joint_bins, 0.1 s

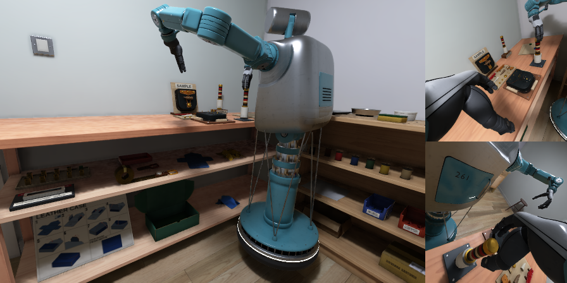R joints 110 43 -90 113 127 -66 -46, 379 -80 1041, 0 1 -100, -38 93 1, 60, tips 14 10 124, 25 83 125, 6 86 125. L joints 72 102 -47 97 133 -84 -27, 356 450 1102, -19 -28 -94, -82 58 0, 81, tips 15 1 124, 21 -95 126, 5 -95 125. Torso joints 265. Base. Camera -459 1005 996, 70 -67 -24, -68 -73 5

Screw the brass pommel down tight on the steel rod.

132 128 133 125 133 122 130 228 128 126 128 128 130 128 128 130 128 128 128 128 128 128 128 128 214 128 128 128 128 128 128 128 128 128 128 128 128 128
